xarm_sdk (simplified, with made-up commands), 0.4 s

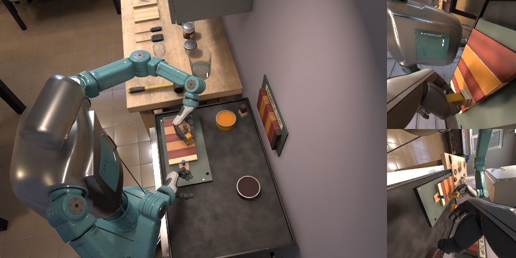R 438 -179 1097, 64 0 -77, 0 100 0, 52, tips 15 13 124, 21 80 125, 4 81 125. L 466 59 1037, 20 -61 -76, 95 31 0, 9, tips 15 -29 124, 15 -62 125, 7 -45 63. Base. Camera 465 -576 2126, 2 52 -85, 98 -16 -7
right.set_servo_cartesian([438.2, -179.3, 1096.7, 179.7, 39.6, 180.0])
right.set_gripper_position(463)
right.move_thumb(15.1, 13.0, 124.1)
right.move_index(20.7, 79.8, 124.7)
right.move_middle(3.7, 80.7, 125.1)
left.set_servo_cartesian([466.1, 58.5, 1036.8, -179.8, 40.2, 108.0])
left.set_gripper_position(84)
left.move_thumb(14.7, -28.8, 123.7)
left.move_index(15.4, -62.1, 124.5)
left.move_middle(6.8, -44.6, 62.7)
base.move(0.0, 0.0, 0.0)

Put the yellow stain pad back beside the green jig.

right.set_servo_cartesian([438.6, -179.2, 1096.6, 179.6, 39.5, 180.0])
right.set_gripper_position(464)
right.move_thumb(15.2, 12.4, 124.1)
right.move_index(20.7, 80.0, 124.7)
right.move_middle(3.7, 80.8, 125.0)
left.set_servo_cartesian([480.8, 58.8, 1033.7, -180.2, 39.9, 108.1])
left.set_gripper_position(0)
left.move_thumb(18.2, -46.2, 118.5)
left.move_index(18.1, -45.4, 118.8)
left.move_middle(6.7, -44.7, 62.8)
